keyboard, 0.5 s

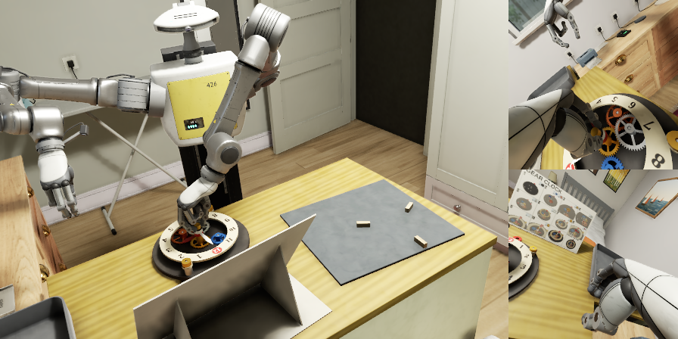R -538 553 917, 1 100 0, 25 0 -97, 38, tips 14 23 134, 26 78 135, 7 78 136, -11 43 71. L -238 681 969, 0 100 0, 91 0 42, 12, tips 16 -36 134, 26 -64 135, 7 -65 135, -11 -46 60. Base. Camera 762, -5 48 88, 99 11 0

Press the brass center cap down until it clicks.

L> a2 r11 s1 z11 thumb -1 4 0 index -1 -7 0 middle 0 -5 0 ring 0 3 9
